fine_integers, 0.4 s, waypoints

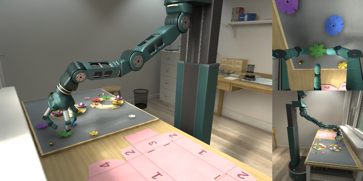R 699 -20 46, 0 0 -100, -85 53 0, 55, tips 0 -36 142, 31 18 142, -31 18 142. Base. Camera 892 741 416, -57 -77 -28, -81 59 0
69911,-1960,4604,-15208,27473,49,5527,0,-3592,14212,3125,1804,14203,-3101,1790,14193,0,0,0

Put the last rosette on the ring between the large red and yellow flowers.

70218,-1716,1926,-15192,27429,-61,5575,0,-3594,14211,3191,1792,14266,-3105,1842,14202,1,0,0
